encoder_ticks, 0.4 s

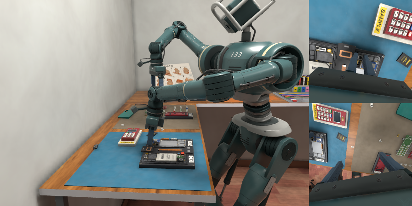R joints -25 131 28 124 -60 68 -133, 362 -263 210, 1 0 -100, 0 -100 0, 110. L joints 85 15 -100 87 -102 71 -130, 490 -4 36, 16 -8 -98, -43 -90 1, 18. Torso joints 377. Base. Camera 756 898 429, -30 -92 -23, -95 32 -4
1769,3540,2367,3454,1371,2822,530,110,3011,2214,910,3036,884,2859,565,18,377,0,0,2048

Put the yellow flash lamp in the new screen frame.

1769,3540,2367,3453,1371,2822,530,110,3026,2218,920,3044,894,2875,582,18,377,0,0,2048
